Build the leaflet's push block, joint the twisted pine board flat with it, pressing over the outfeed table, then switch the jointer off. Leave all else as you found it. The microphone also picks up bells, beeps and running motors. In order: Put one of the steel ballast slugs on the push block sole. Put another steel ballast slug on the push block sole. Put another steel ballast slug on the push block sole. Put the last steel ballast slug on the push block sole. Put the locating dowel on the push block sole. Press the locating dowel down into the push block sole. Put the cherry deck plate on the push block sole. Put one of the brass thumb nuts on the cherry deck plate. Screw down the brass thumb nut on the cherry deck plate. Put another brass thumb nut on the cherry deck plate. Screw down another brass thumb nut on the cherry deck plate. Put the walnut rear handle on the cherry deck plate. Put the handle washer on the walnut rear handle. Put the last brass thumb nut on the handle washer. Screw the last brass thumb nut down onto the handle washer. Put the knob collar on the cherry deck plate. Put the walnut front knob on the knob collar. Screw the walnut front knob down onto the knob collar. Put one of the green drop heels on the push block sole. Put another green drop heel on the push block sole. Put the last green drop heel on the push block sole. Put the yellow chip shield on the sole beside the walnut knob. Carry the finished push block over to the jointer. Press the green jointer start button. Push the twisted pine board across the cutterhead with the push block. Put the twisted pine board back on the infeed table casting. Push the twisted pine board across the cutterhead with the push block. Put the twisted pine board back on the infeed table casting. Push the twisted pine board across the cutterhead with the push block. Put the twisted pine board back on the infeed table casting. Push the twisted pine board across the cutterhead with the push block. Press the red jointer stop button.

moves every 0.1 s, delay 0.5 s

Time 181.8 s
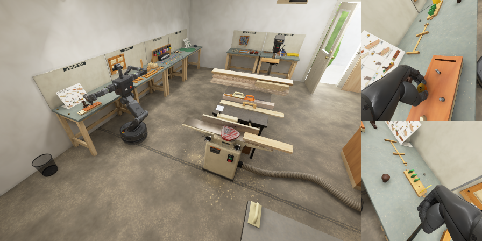C536 R233802999500600500400500498000t521544580i517548625m506544575r490540567l478538560e331765998 L129843837500600499533499405017t516467624i523437625m506432625r490459562l479460555e187771764

L500498505500560499500i499507498m501508498r499499498l500499499e463498543
L500498503499560500500t499489497i500504499m500504499r500499499e469498541
L501498504499561500500t501500500i499500500m499500500r500500501l500500501
L502498503499544500500t500501500i499499500m499499500
L502499502499515499500t499501500i499498500m500498500
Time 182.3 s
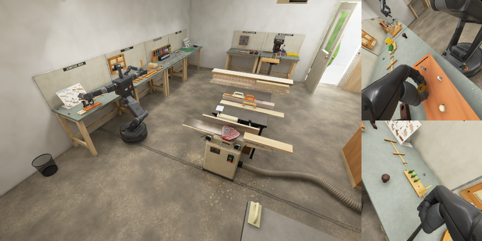C536 R233802999500600500400500498000t521544580i517548625m506544575r490540567l478538560e331765998 L128843837499600500439500421017t517467624i523437625m506433625r491460558l479459552e171771776

L501499501499491500500i500498500m500497500
L500500500499482500500t497500499i500497500m500497500
L501500500500481500500t497500499m500499500e507498489
L501500500500481500500t497500499m500501500
L500499500500472500500m500503500
